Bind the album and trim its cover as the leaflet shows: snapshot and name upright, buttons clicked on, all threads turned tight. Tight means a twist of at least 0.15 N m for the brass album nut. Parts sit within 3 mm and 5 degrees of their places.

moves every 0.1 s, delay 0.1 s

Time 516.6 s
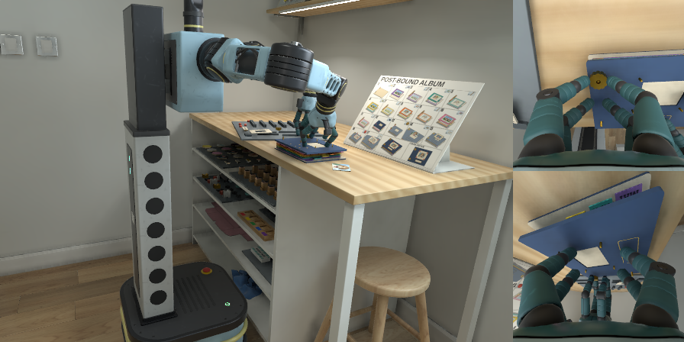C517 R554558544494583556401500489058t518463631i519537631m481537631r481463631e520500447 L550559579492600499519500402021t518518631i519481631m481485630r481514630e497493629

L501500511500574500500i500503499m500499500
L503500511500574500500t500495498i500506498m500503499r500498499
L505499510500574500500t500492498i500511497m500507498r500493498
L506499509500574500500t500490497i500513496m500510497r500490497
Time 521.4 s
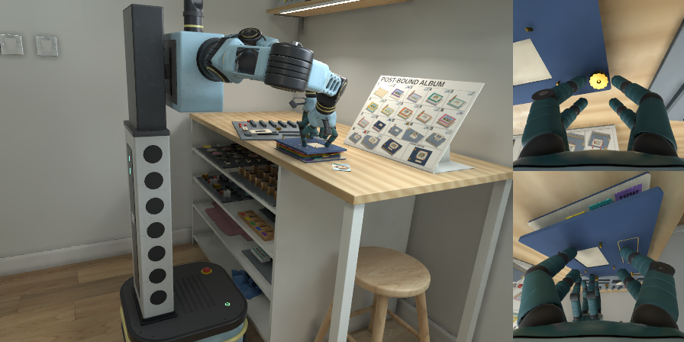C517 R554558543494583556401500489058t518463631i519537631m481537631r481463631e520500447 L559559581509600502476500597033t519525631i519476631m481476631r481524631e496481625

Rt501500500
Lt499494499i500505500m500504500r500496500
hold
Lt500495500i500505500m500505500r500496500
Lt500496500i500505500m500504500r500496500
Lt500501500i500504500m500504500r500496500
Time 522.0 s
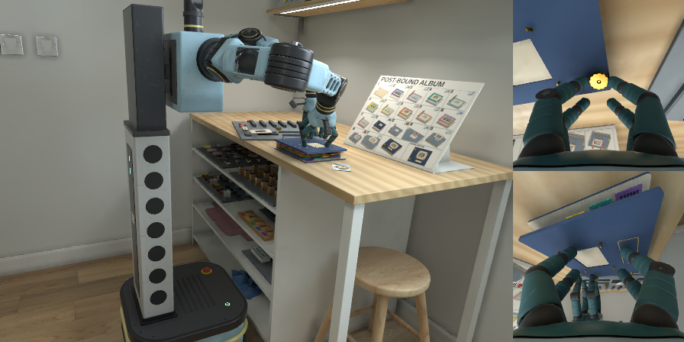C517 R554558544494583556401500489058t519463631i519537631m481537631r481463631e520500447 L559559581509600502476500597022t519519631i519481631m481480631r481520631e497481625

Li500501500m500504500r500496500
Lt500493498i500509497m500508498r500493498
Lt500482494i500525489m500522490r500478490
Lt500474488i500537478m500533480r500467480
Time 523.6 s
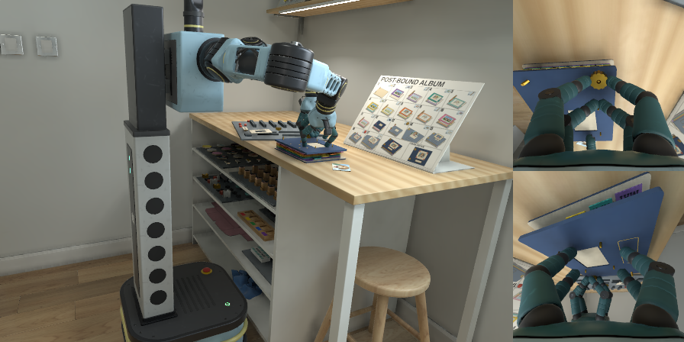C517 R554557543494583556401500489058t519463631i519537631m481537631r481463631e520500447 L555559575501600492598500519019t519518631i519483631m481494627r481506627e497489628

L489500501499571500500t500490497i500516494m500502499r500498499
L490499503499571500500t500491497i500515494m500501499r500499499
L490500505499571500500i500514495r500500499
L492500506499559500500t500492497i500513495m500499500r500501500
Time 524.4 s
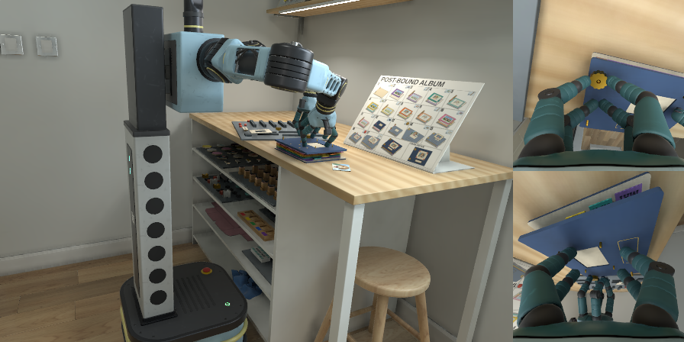C517 R554558543494583555401500489058t518463631i519537631m481537631r481463631e520500447 L551559577493600495560501420019t519518631i519482631m481493627r481507627e497492628

Rt500501500 Li500517493
Rt501500500 Lr500497499
Lt500495498i500509497m500502499r500498499
Lt500501500i500501500m500499500r500501500
Lt500502500i500498500m500498500r500502500
Lt500504500i500496500m500496500r500504500
Lt500507500i500494500m500489502r500510502
Lm500487503r500512503
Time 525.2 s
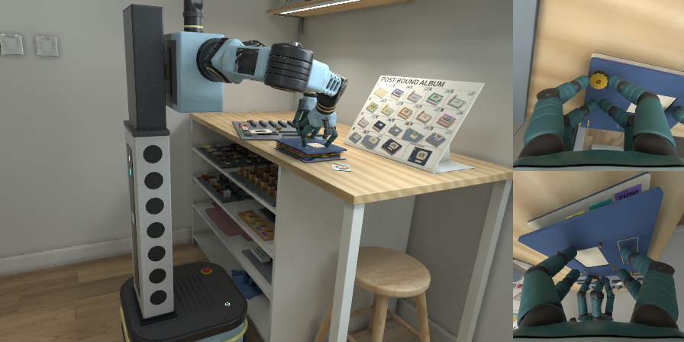C517 R554558543494583556401500489058t519463631i519537631m481537631r481463631e520500447 L551559577493600495560501420024t519520631i519480632m481492627r481509627e497492628

Lt500502501m500488503r500511503
Lt499500500i500499499m500492502r500508502
L500499499500489500500m500495501r500505501
L503498497500470500500r500503501
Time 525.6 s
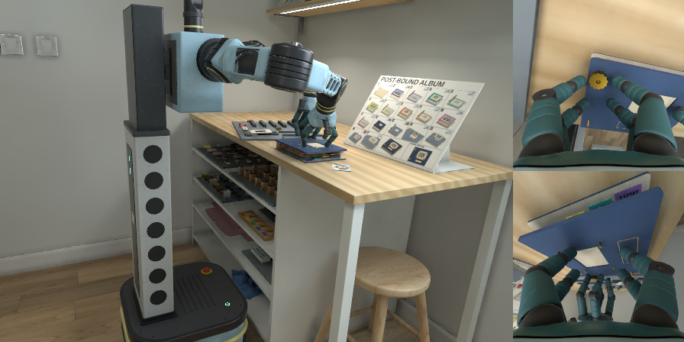C517 R554558543494583556401500489058t519463631i519537631m481537631r481463631e520500447 L551559577493600495561501420033t519525631i519475631m481478631r481522631e497492628

L505498496501452500500
L507499496501441500500
L507500497501436500500r500501500
L508502498500434500500
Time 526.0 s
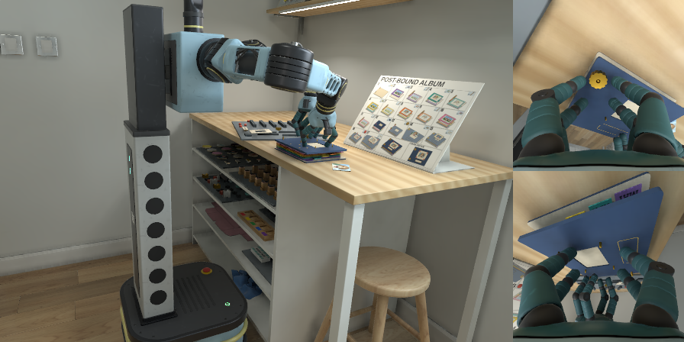C517 R554558543494583556401500489058t519463631i519537631m481537631r481463631e520500447 L553559575496600493591501460033t518525631i519475631m481476631r481524631e497490628

L507502499500445499500
L505501500500464499500
hold
hold
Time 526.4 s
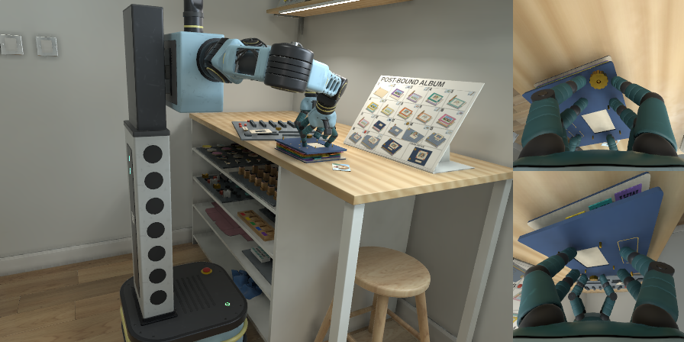C517 R554558543494583556401500489058t519463631i519537631m481537631r481463631e520500447 L555559575501600492599500514033t518525631i519475631m481476631r481524631e497489628

hold
hold
hold
Ri500500501 Lt500490500i500510500m500509500r500495500
Ri500501500
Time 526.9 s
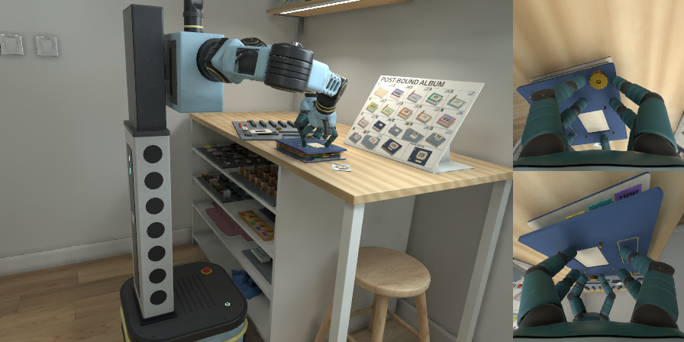C517 R554558543494583556401500489058t519463631i519537631m481537631r481463631e520500447 L555559575501600492598500517032t518524631i519476631m481476631r481524631e497489628

Ri500501500 Lt500495500i500504500m500504500r500495500
Ri500501500 Lt500501500i500499500m500504500r500495500
Rt501500501i500500501 Lr500495500
Lt500493498i500510497m500508497r500492497
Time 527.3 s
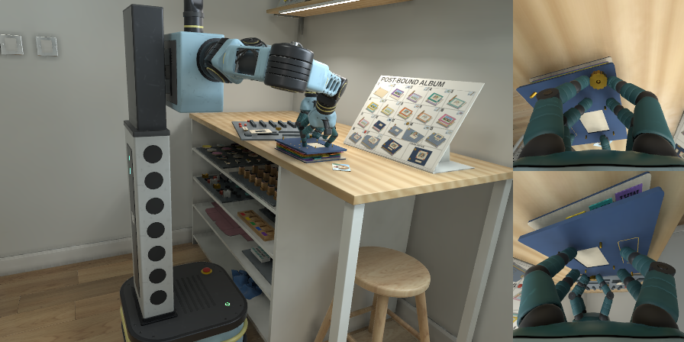C517 R554558544494583556401500490058t519463631i519537631m481537631r481463631e520500447 L555559575501600492599500517023t518519631i519480631m481484631r481518631e497489628

Lt500482493i500526489m500522489r500478489
Lt500473487i500537478m500533479r500467479
Lm500526483r500474483
Lt500477489i500533481m500519488r500481488
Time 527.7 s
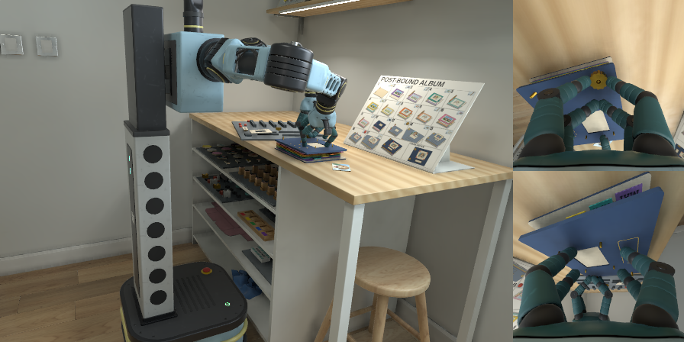C517 R554557543494583556401500489058t519463632i519537631m481537631r481463631e520500447 L555559575501600492599500517018t518517630i519483631m481496626r481506626e497489628

Ri500499500 L498499500500502500500t500479490i500531483m500517490r500483490
Rt500499500 L498499500499507500500t501480491i500530484m500516491r500484491
L497499500499511500500t501481491i500529485m500515491
L497499500499513500500t500481492i500528486m500514492r500485492
Rt501499500 L497499500500513500500r500486492
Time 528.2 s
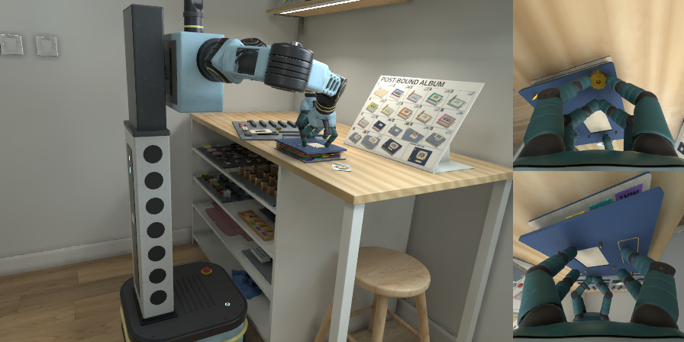C517 R554558543494583556401500490058t518463631i519537631m481537631r481463631e520500447 L555559575501600491600500510018t519517630i519483631m481496626r481506626e497490628

L497499501500514500500
Rt501499499 L497500500500514500500t500482492
L497500500500514500500
Ri500499501 L497499500500512500500
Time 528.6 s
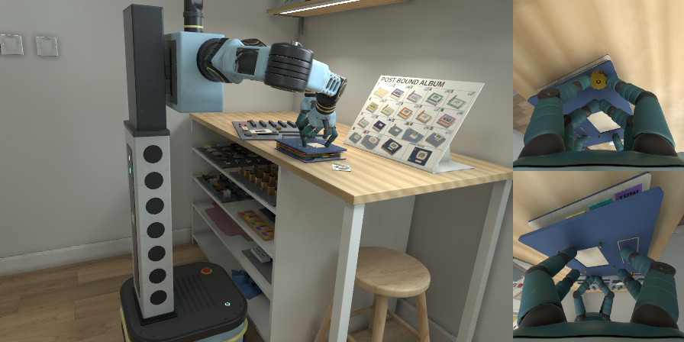C517 R554558544494583556401500490058t519463631i519537631m481537631r481463631e520500447 L554559575499600491600500494018t519517630i519483631m481496626r481506626e497490628

hold
Rt500500501
hold
hold
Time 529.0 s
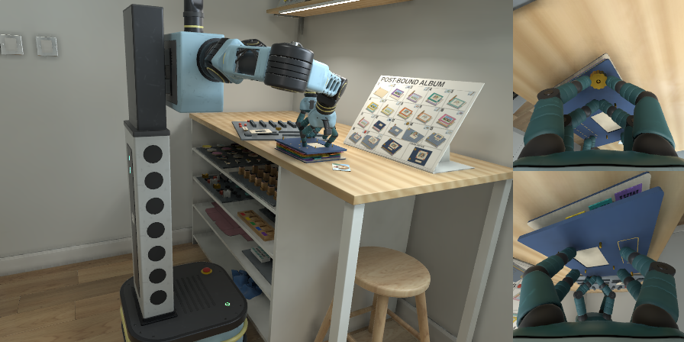C517 R554558544494583556401500489058t519463631i519537631m481537631r481463631e520500447 L554559575498600491599500486018t519517630i519483631m481496626r481506626e497490628

hold
L498500501500509500500
L496500501500518500500
Ri500499501 L495499502500524500500
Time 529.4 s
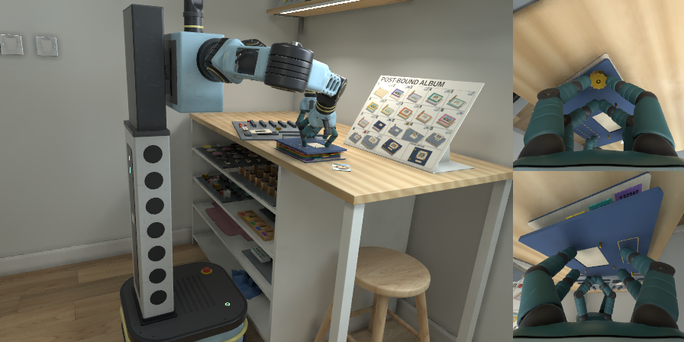C517 R554558543494583556401500490058t519463631i519537631m481537631r481463631e520500447 L554559575498600491598500478018t519517630i519483631m481496626r481506626e497491628

L495499502500525500500
L496499501500519500500
hold
hold
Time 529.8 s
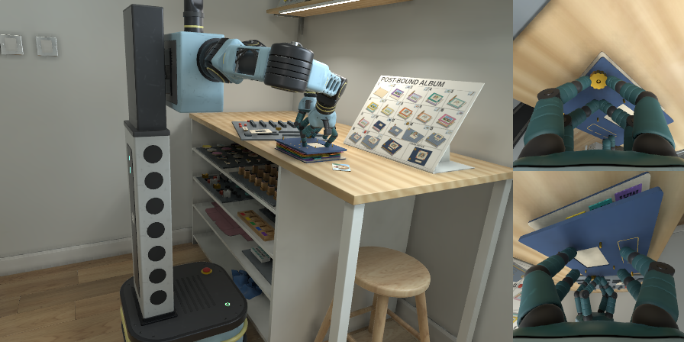C517 R554558543494583556401500490058t519463631i519537631m481537631r481463631e520500447 L553559575496600492590500457018t519517630i519483631m481496626r481506626e497491629

Li501528486
Li501528486
Li501528486
L499500501500502500500i501528486
L498500501500509500500i501528486
L497499502500517499500i502528486
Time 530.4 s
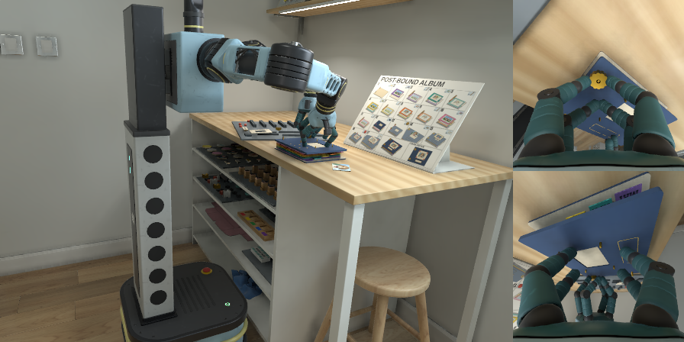C517 R554557543494583555401500490058t519463631i519537631m481537631r481463631e520500447 L552559575495600492589501455018t519517630i519483631m481496626r481506626e497492629

L496499503500523499500i502528486
L496499503500525500500i502528486
L497499502500519500500i502528486
Li502528486
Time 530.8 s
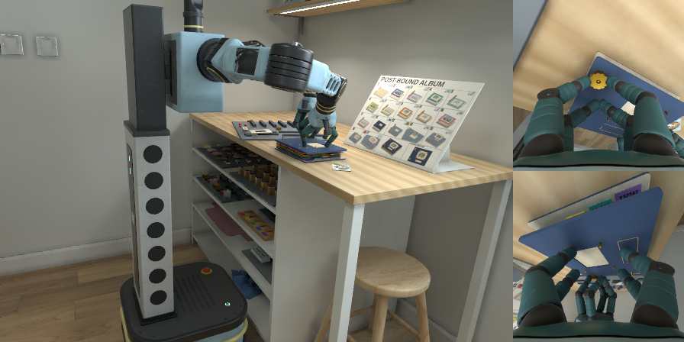C517 R554557543494583556401500490058t519463631i519537631m481537631r481463631e520500447 L551559576494600493576500435018t519517630i519483631m481496626r481506626e497492629

Rt499500500 L499500501500505500500i502528486
Li502528486
Li502528486
Li502528486
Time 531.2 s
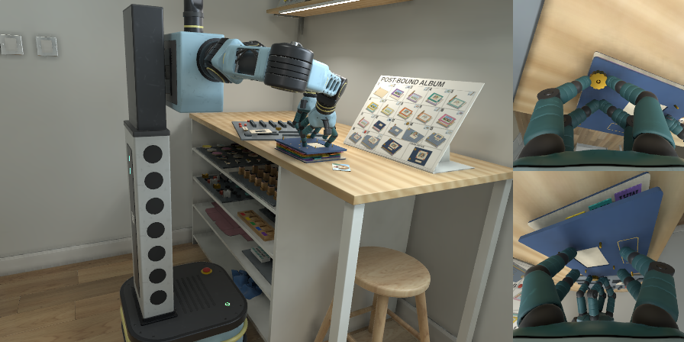C517 R554558543494583555401499490058t518463631i519537631m481537631r481463631e520500447 L551559576493600494572500430018t519517630i519483631m481496626r481506626e497492629

Rt501500500 L499499501500502500500i502528486
Ri500500501 L498499501500509500500i502528486
L497499502499517500500i502528486
L497499503499523500500i502528486
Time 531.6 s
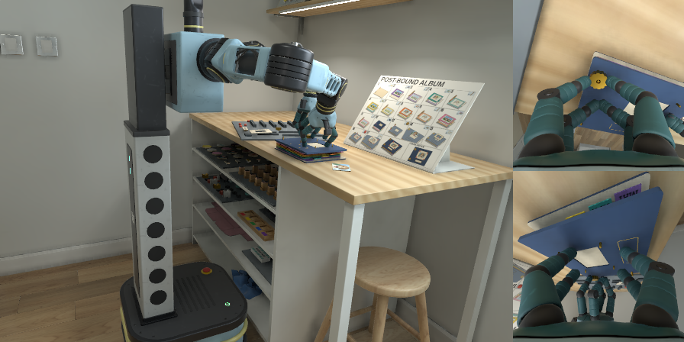C517 R554558543494583556401499490058t518463631i519537631m481537631r481463631e520500447 L551559576493600494566500425018t519517630i519483631m481496626r481506626e497492629

L497500504500525500500i503528486
L498500503500519499500i503528486
Li503528486
L499499501500505500500i503528486
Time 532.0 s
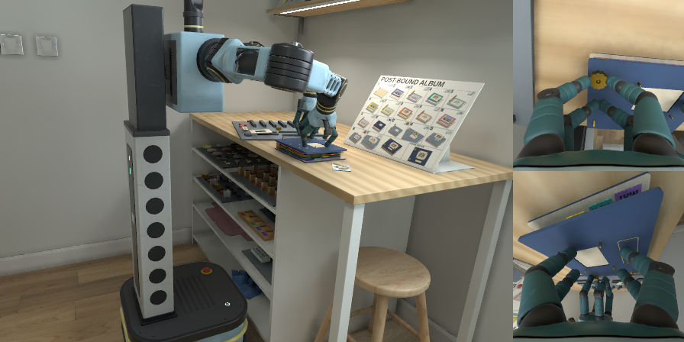C517 R554558543494583556401499489058t518463631i519537631m481537631r481463631e520500447 L550559577492600496548500412018t519517630i519483631m481496626r481506626e497493629

L499499501500502500500i503528486
Li503528486
Lt499482493i503528486
L499499501500502500500i503528486
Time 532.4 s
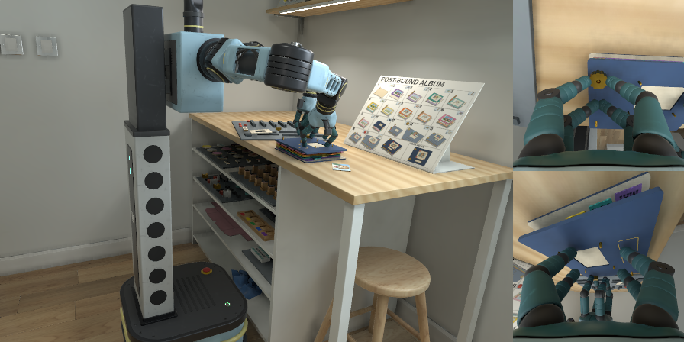C517 R554558543494583556401499489058t518463631i519537631m481537631r481463631e520500447 L550559577492600496547500412018t519517630i519483631m481496626r481506626e497493629

L499499502500509500500i503528486
L498500503500517500500i503528486m500513493r500486493
Rt501500500 L498500503500524500500i503527487
L498500504500526500500t500482493i503527487r500487493
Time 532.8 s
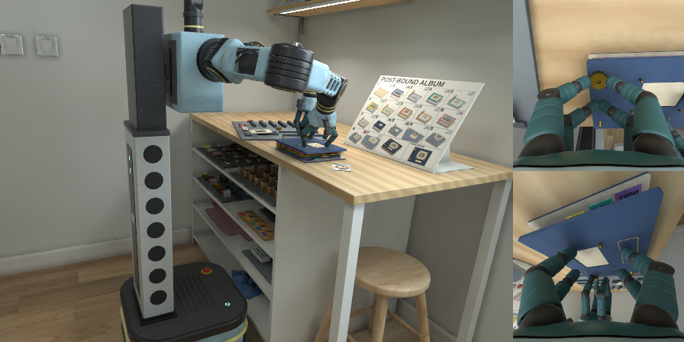C517 R554558543494583556401499489058t518463631i519537631m481537631r481463631e520500447 L550559578491600497537500407018t518517631i519483631m481496626r481506627e497493629

L498499503500519500500i503527487
Lt500483493i503526487m500512493
Li503526487r500488493
Rt501500501 Li503526487
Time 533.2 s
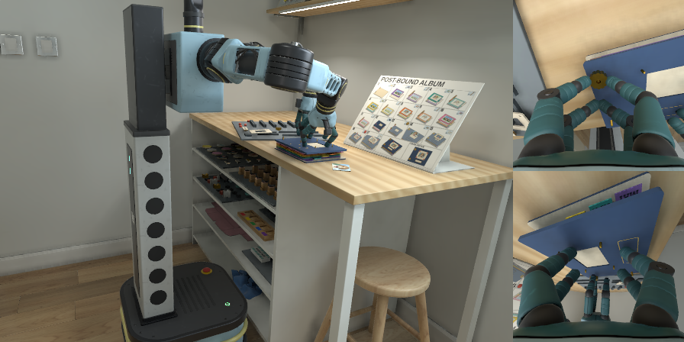C517 R554557544494583556401500489058t519463631i519537631m481537631r481463631e520500447 L550559579491600499518500402018t519517631i519483631m481495626r481506627e497493629

Li504526487
Li504526487
Ri500499500 L499500500499502500500i504526487
L499500501499505500500i504526487
